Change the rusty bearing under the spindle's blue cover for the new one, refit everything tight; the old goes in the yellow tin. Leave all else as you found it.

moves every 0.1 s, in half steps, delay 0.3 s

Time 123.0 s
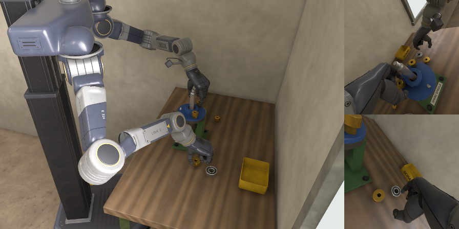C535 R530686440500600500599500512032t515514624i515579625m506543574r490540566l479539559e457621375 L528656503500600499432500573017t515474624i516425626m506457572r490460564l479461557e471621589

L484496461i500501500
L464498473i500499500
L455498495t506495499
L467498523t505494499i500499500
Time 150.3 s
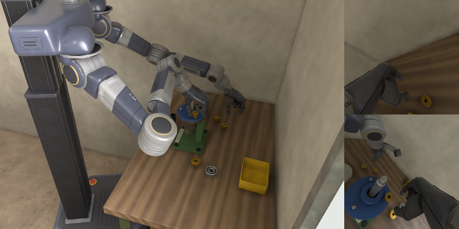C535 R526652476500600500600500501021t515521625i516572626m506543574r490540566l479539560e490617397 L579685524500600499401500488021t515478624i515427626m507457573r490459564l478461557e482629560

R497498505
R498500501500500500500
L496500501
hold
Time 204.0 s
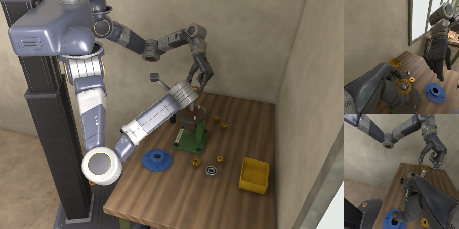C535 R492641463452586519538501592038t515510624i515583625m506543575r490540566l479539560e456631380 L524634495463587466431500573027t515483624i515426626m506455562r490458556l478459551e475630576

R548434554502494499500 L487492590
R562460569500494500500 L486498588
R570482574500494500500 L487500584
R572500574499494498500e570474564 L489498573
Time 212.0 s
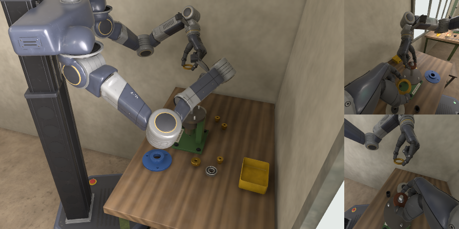C535 R523640493452587513528501596023t515523624i515576625m506545563r490542556l478542551e495616403 L519627529463587466432500573028t515483624i515426625m506455562r489457556l478459551e464629589

R541502456498518492500e487492473
R553528443497522490500t505543480i509446474r500501500
R557546440496522489500
R555554441494522489500
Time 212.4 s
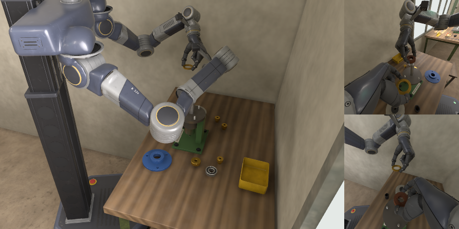C535 R526631492454588514531501595022t515524623i514578625m506545563r490542556l478542551e496611402 L519627529463587466432500573028t515483624i515426625m506455562r489457556l478459551e464630589

R555554443494522489500
R556554445494522489500e480514483
R556554445494524489500e483510486
R555554443493524490500
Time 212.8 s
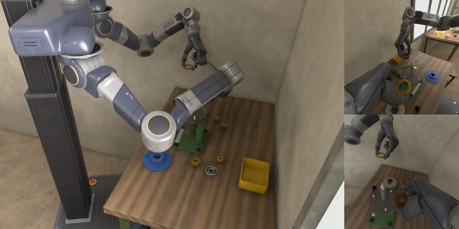C535 R538640479464591519547501588022t515524623i515578624m506545563r490543556l478542551e491614396 L519627529463587466432500573028t515483624i515426625m506455562r489457556l478459551e464630589

R555554443491522490500
R556554445491522490500
R556554445493522490500 L498498501
R556554445491524490500
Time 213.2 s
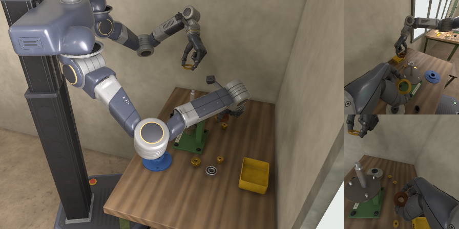C535 R552653466474594520562500579022t515524623i515578624m506545563r490543556l478542551e486618392 L519627529463587466432500573028t515483624i515426625m506455562r489457556l478459551e464629589

R556554445491524490500e504504507
R557552447491522490500
R555552447489522491500
R551550450489522493500
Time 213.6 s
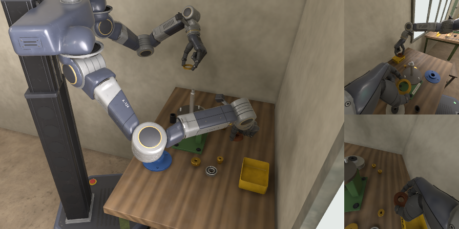C535 R565666453483597517575501566022t515524623i515578624m506545563r490543556l478542551e485621393 L519627529463587466432500573028t515483624i515426625m506455562r489457556l478459551e464629589

R545544456492520494500
R534532468494514494500
R523518480494510495500
R512506490
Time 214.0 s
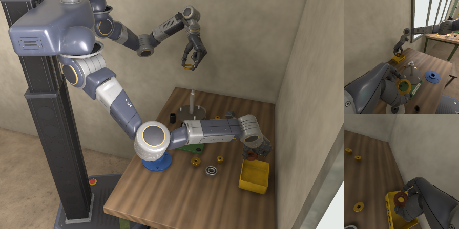C535 R578678441491599512585501553022t515524623i515578624m506545563r490543556l478542551e487622396 L519627529463587466432500573028t515483624i515426625m506455562r489457556l478459551e464629589

hold
hold
hold
Lt501490499
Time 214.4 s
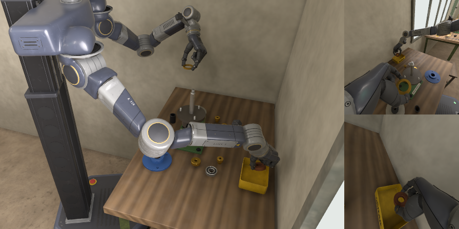C535 R584684435494599509589501546022t515524623i515578624m506545563r490543556l478542551e489622400 L519627529463587466432500573028t515483624i515426625m506455562r489457556l478459551e464629589

hold
R496498501
hold
hold
hold
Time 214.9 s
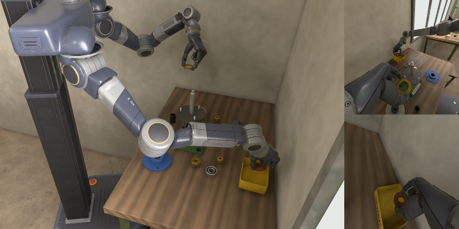C535 R584684435495599509589501546022t515524623i515578624m506545563r490543556l478542551e489622400 L519627529463587466432500573027t515483625i515426625m506455562r489457556l478459551e464629589

R499510503
R499522503501500497500
R496528501
R496530499
R496528501
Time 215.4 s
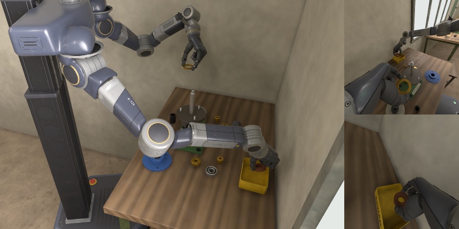C535 R584686435495599509589500546022t515524623i515578624m506545563r490543556l478542551e489623400 L519627529463587466432500573027t515483625i515426625m506455562r489457556l478459551e464629589

R497522503
R497512503
hold
hold
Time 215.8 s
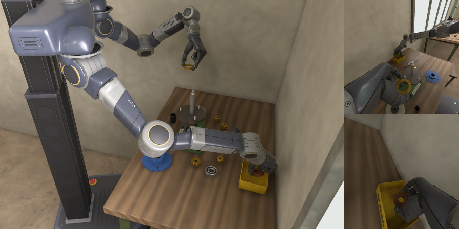C535 R584692435496599510589500546022t515524623i515578624m506545563r490543556l478542551e489626403 L519627529463587466432500573027t515483625i515426625m506455562r489457556l478459551e464629589

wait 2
R497498499
R498500501
R498504501
R498506501
R498506501
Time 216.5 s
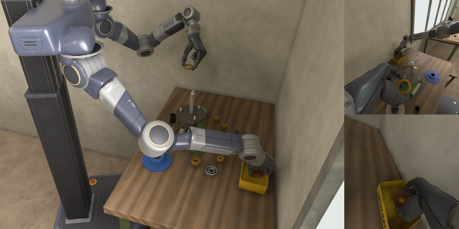C535 R584694435496599509589500546022t515524623i515578624m506545563r490543556l478542551e489627404 L519627529463587466432500573027t515483625i515426625m506455562r489457556l478459551e464629589

R498506501
R496506501
R496506501
R498506501
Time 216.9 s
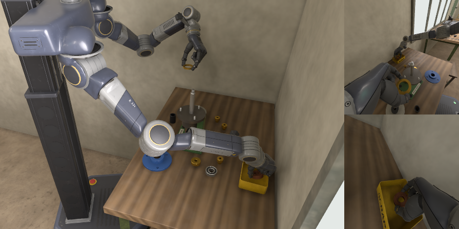C535 R584695435496599509589500546022t515524623i515578624m506545563r490543556l478542551e489627405 L519627529463587466432500573027t515483625i515426625m506455562r489457556l478459551e464629589

R498506501
R496506501
R496506499
hold
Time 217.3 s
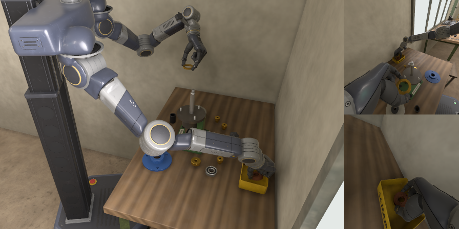C535 R584697436496599510589500546022t515524623i515578624m506545563r490543556l478542551e490628406 L519627529463587466432500573027t515483625i515426625m506455562r489457556l478459551e464629589

R496500501
hold
Rt505534487i506457485
Rt501512497i501484498
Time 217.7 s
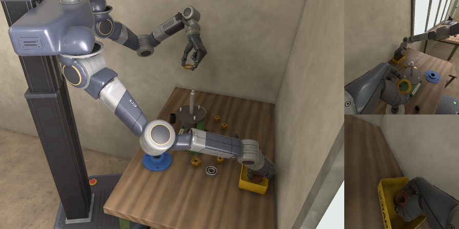C535 R584699435496599510589499546021t515525623i515577624m506545563r490543556l478542551e490628407 L519627529463587466432500573027t515483625i515426625m506455562r489457556l478459551e464629589

Rt500499500i501501500
Rt499499500i502503500
Rt499498500i501504500
Rt500497499i500504500
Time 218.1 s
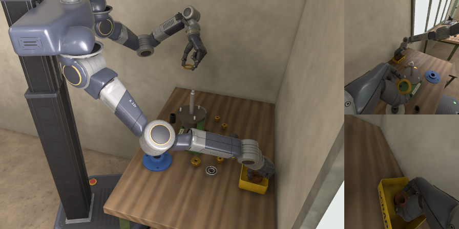C535 R584699436496599510589499546022t516523624i514576625m506545563r490543556l478542551e490628407 L519627529463587466432500573027t515483625i515426625m506455562r489457556l478459551e464629589

Rt500489500i500507501m500499505r500498503l500498504
Rt500491500i500504500m500498507r500498506l500499503
Rt500494501i500499500m500498508r500499504l501498506
Ri500495500m500500506r500499503
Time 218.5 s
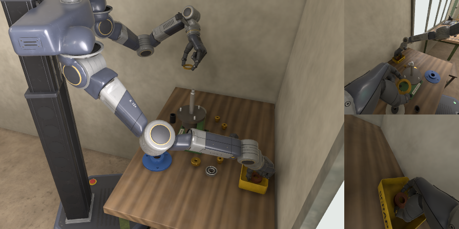C535 R584699436496599509589500546028t515520623i515582625m506545563r490543556l478542551e490628407 L519627529463587466432500573027t515483625i515426625m506455562r489457556l478459551e464629589

Rm500501504r500500503l500500503
Rt500501500r500500504l500500502
Rr500500505l500500502
Rm500500501r499500505
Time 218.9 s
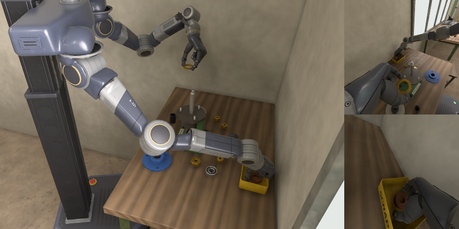C535 R584699436496599509589499546035t515512624i515582625m506543572r490541561l479539557e490628407 L519627529463587466432500573027t515483625i515426625m506455562r489457556l478459551e464629589

Rr499500506
Rl500500501
hold
Rr500500501
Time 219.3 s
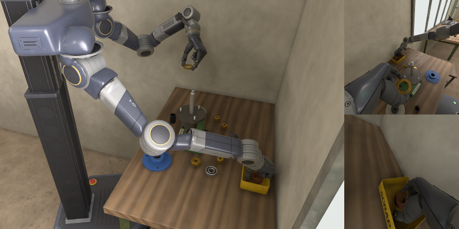C535 R584699436496599509589499546034t515513624i515581625m506543574r490540567l479539559e490628407 L519627529463587466432500573027t515483625i515426625m506455562r489457556l478459551e464629589

R498492501t500497500i500503500e506490498
R498476501r500501499
R497460499499500503500r500501498
R496452499r500501497
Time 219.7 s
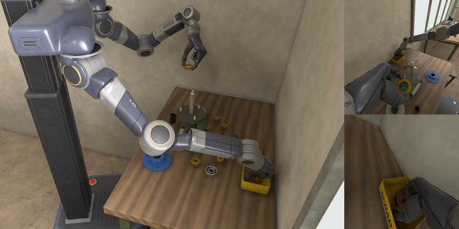C535 R584699436496599510589499546034t515513624i515581625m506543574r490540570l478539560e490628406 L519627529463587466432500573027t515483625i515426625m506455562r489457556l478459551e464629589

R496450501500500500500
R498448501r500500498
R490448501503500501500
R466454505508504506500e478488463
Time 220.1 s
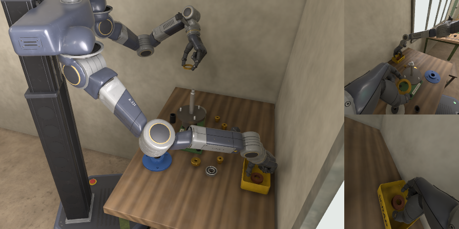C535 R584690435495599509589500546038t515510624i515584625m506543574r490541568l478539560e490625403 L519627529463587466432500573027t515483625i515426625m506455562r489457556l478459551e464629589

R439466507515508508500r500499500
R416496508522510510500
R405524511526510511500
R401540512527510512500e418556480
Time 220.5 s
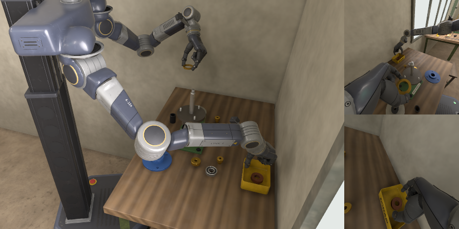C535 R579680436493599513590500544039t515510624i515584625m506543574r490541566l478539560e487622396 L519627529463587466432500573027t515483625i515426625m506455562r489457556l478459551e464629589

R406542513525510513500e417554489
R414540513524510509500e418554501
R423536510521510508500e425546507
R442526508516506505500
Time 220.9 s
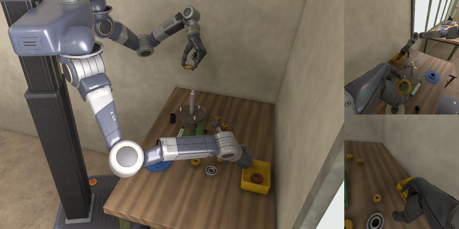C535 R558685440487594533593500536039t515510624i515584625m506543574r490540567l478539560e469632388 L519627529463587466432500573027t515483625i515426625m506455562r489457556l478459551e464629589

R462516506510502505500
R482508504
hold
R498498501500500500500
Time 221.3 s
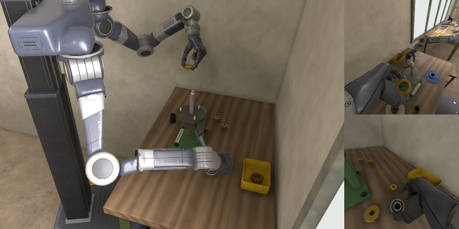C535 R544692442486587547595500530039t515510624i515584625m506543574r490540567l478539560e452643390 L519627529463587466432500573027t515483625i515426625m506455562r489457556l478459551e464629589

R497498499
hold
R499502498
R501510497
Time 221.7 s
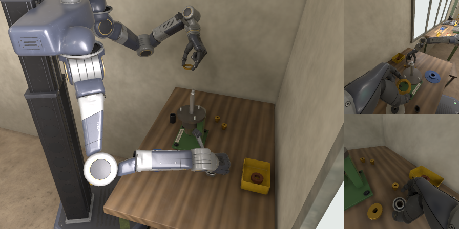C535 R543693443485587548595500530039t515510624i515584625m506543574r490540567l478539560e451644390 L519627529463587466432500573027t515483625i515426625m506455562r489457556l478459551e464629589

R502520499500502500500
R502522499
R500520500
R498518501
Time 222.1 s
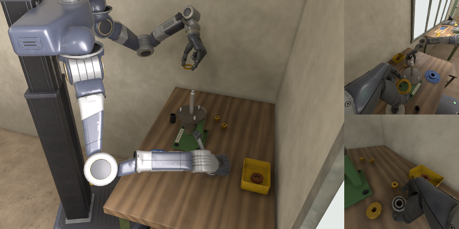C535 R543695442485586548595501530039t515510624i515584625m506543574r490540567l478539560e451644391 L519627529463587466432500573027t515483625i515426625m506455562r489457556l478459551e464629589

R498516501
hold
hold
hold
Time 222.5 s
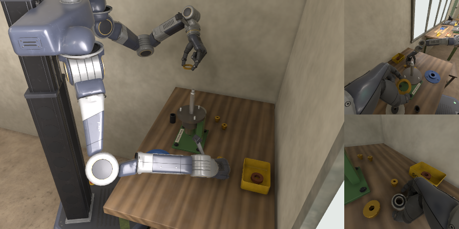C535 R543699442485586548596501529039t515510624i515584625m506543574r490540567l478539560e451646392 L519627529463587466432500573027t515483625i515426625m506455562r489457556l478459551e464629589

hold
hold
R499498498
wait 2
Rt500502500i500498500
Rt500505500i500495500
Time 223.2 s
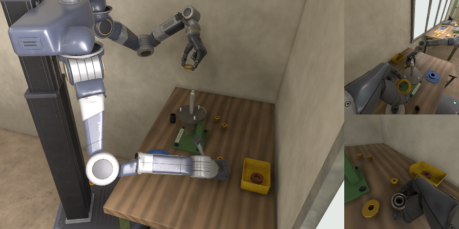C535 R543700442485587548596500529039t515510624i515584625m506543574r490540567l478539560e451646393 L519627529463587466432500573027t515483625i515426625m506455562r489457556l478459551e464629589

hold
Rt500504500i500495500
Rt500504500i500495500
Ri500495500
Rt500504500i500495500
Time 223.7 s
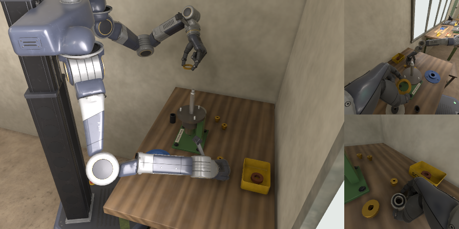C535 R543700442485587548596500529032t515514624i515579625m506543574r490540567l478539560e451646393 L519627529463587466432500573027t515483625i515426625m506455562r489457556l478459551e464629589

Rt500501500i500499500
Rt501512498i501489498m500500498r500501498l501500498
Rt501523496i502478495m500500497r500500497
Rt502529493i503473492m500500497l501500497
Rt502527493m500500497r500500497
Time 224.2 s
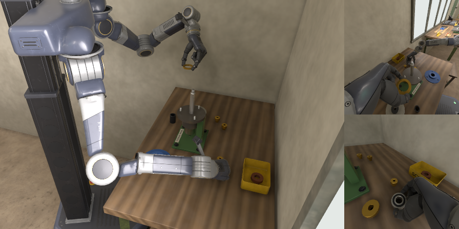C535 R543700442485587548596500529028t515516624i515575625m506543574r490540567l478539560e451646393 L519627529463587466432500573027t515483625i515426625m506455562r489457556l478459551e464629589

Rt503529492i504471491m500500497r500500497l501500497
Rm500500497r500500497
Rm500500497r500500497l500500498
Rm500500497r500501497l500500498
R496488501
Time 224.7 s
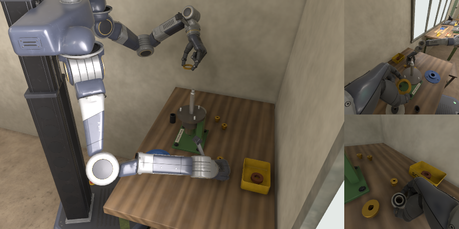C535 R543700442485587548596500529025t515519624i515574625m506544569r490540562l479539556e451646393 L519627529463587466432500573027t515483625i515426625m506455562r489457556l478459551e464629589

R497474503m500500497r500501497l500501498
R495458510499494498500e508484485
R490444522500486500500e515478481
R487430533502482499500m500501498r500501499l500501499e524476482
R484420543502478499500
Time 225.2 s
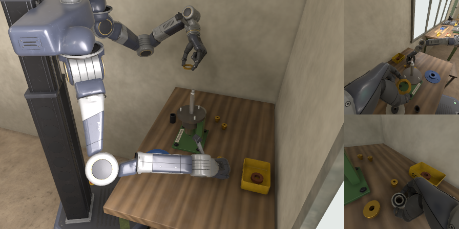C535 R543697442485587548596500529025t515519624i515574625m506544566r490541559l479540553e451645392 L519627529463587466432500573027t515483625i515426625m506455562r489457556l478459551e464629589

R483414545500476500500
R483412547500474500500m500501500r500501499l500501499
R483412547500474500500e548460487
R481412546500474500500e551456488
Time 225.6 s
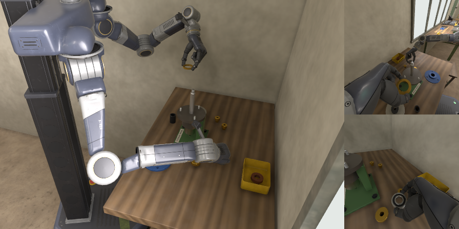C535 R541683449479587546591500541025t515519624i515574625m506544563r490541557l478541552e455640388 L519627529463587466432500573027t515483625i515426625m506455562r489457556l478459551e464629589

R481412546500474500500e551458496
R481412546503476501500e555458502
R482412548503476501500e556456505
R483412547500474500500e559454513
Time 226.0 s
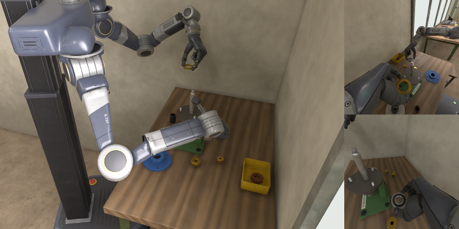C535 R537664459471587540581500559026t515519624i515574625m506545563r490542556l478542551e464632385 L519627529463587466432500573027t515483625i515426625m506455562r489457556l478459551e464629589

R482412548500474500500e559452519
R480416548500474500500e558452524
R480430555502472499500e559456534
R477450560503468501500
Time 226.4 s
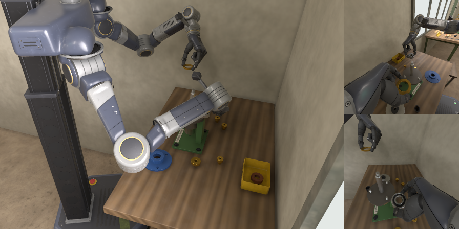C535 R533644469463587534568500573026t515519624i515574625m506545563r490542556l478542551e476622386 L519627529463587466432500573027t515483625i515426625m506455562r489457556l478459551e464629589

R476476562501466502500
R478496562500468500500
R479508553500472500500
R482512537500480500500
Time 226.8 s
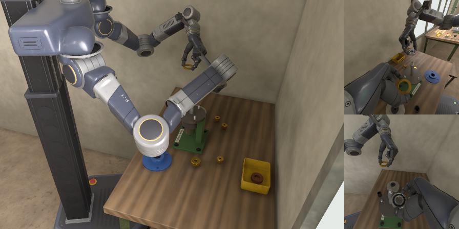C535 R529629481456586525550500587026t515519624i515574625m506545563r490542556l478542551e489612392 L519627529463587466432500573027t515483625i515426625m506455562r489457556l478459551e464629589

R490510520502490499500
R495504506502496499500
hold
hold
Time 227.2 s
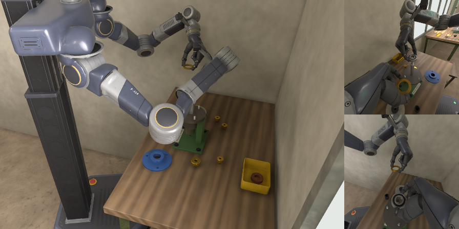C535 R525630492452586515530500595026t515519624i515574625m506545563r490542556l478542551e496612403 L519627529463587466432500573027t515483625i515426625m506455562r489457556l478459551e464629589

hold
R498500501499500498500
R496504501499500496500
R496508501
R498508501e502496499
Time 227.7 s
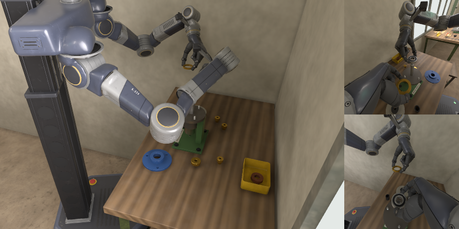C535 R524631493452586515529500596026t515519624i515574625m506545563r490542556l478542551e497612404 L519627529463587466432500573027t515483625i515426625m506455562r489457556l478459551e464629589

R497508499
R499508498
R497508499
R497508499
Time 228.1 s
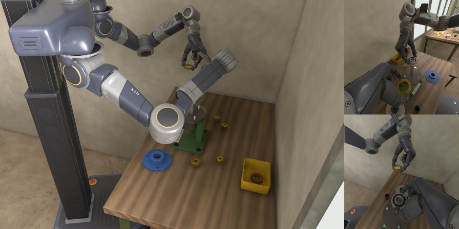C535 R524633494453587514528500596026t515519624i515574625m506545563r490542556l478542551e497612403 L519627529463587466432500573027t515483625i515426625m506455562r489457556l478459551e464630589

R498508501
R498508501
R497508499
R497508499
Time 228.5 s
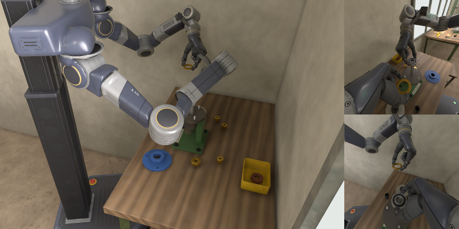C535 R524635493453587514528500596026t515519624i515574625m506545563r490542556l478542551e496613403 L519627529463587466432500573027t515483625i515426625m506455562r489457556l478459551e464630589

R497506499
R497506499
R497508499
R498508501
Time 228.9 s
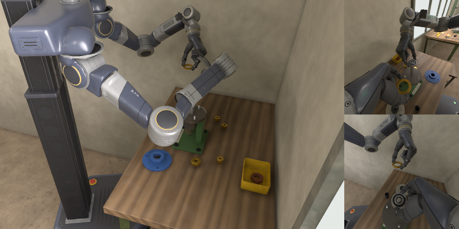C535 R524637493453587514529500596026t515519624i515574625m506545563r490542556l478542551e496615403 L519627529463587466432500573027t515483625i515426625m506455562r489457556l478459551e464630589

R498506501
hold
hold
hold
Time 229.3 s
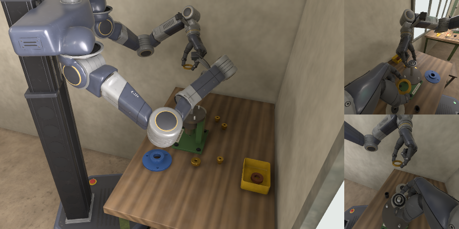C535 R524639493453587514529500596026t515519624i515574625m506545563r490542556l478542551e495616403 L519627529463587466432500573027t515483625i515426625m506455562r489457556l478459551e464630589

hold
R497514499
R497530499
R499538498
R499540498
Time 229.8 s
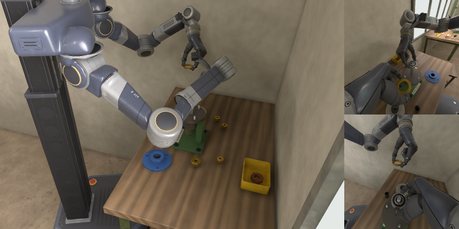C535 R524639494453587514528500596026t515519624i515574625m506545563r490542556l478542551e495616403 L519627529463587466432500573027t515483625i515426625m506455562r489457556l478459551e464630589

R497542499e494512502
R498540501
R498536501
R497532499
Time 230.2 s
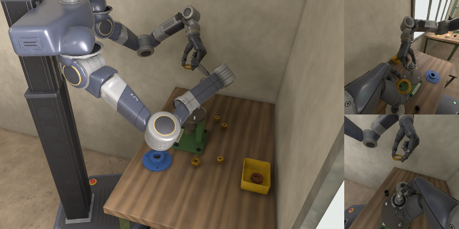C535 R524647493453587514528500596025t516519624i515574625m506545563r490542556l478542551e493620404 L519627529463587466432500573027t515483625i515426625m506455562r489457556l478459551e464630589

R497518499
hold
hold
hold
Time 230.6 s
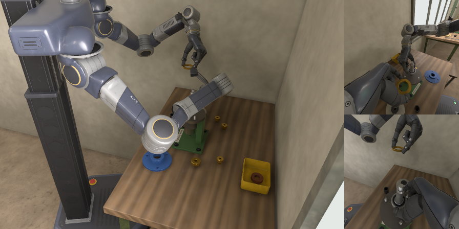C535 R524655493453587514529500596026t516519624i515574625m506545563r490542556l478542551e492623404 L519627529463587466432500573027t515483625i515426625m506455562r489457556l478459551e464629589

R498500501t501528492r499501500
R498506501
R497508499
R497510499
R500510500
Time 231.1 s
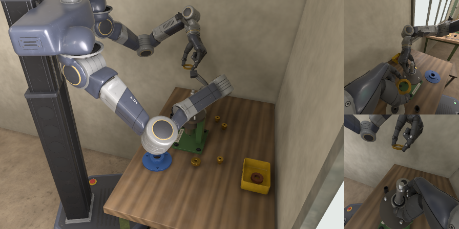C535 R524656493453587514528500596026t515519624i515574625m506545563r490543556l478542551e491624404 L519627529463587466432500573027t515483625i515426625m506455562r489457556l478459551e464629589

R500510500
R497498499
hold
hold
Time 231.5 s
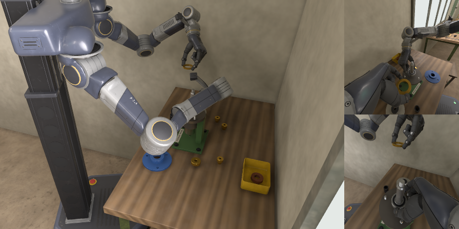C535 R524658493453587514528500596026t515519624i516573625m506545563r489543556l478542551e491625404 L519627529463587466432500573027t515483625i515426625m506455562r489457556l478459551e464629589

hold
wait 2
Rt502526494i503474493
Rt501512498i501488498
Rt500499500i500501500
